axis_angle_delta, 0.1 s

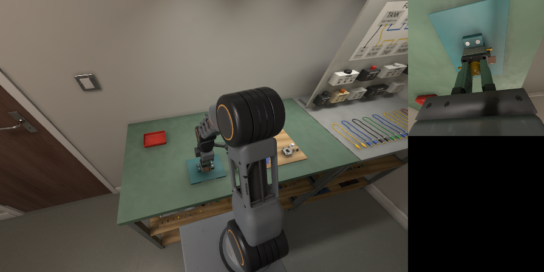R 429 28 83, 0 0 -100, -100 1 0, 19. Base. Head -15 47. Camera 17 146 714, 66 -18 -73, -26 -97 0

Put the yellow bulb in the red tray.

position: 0.0 0.0 1.0; rotation: 0.37 -0.91 -0.17 0.1; gripper: 1.4
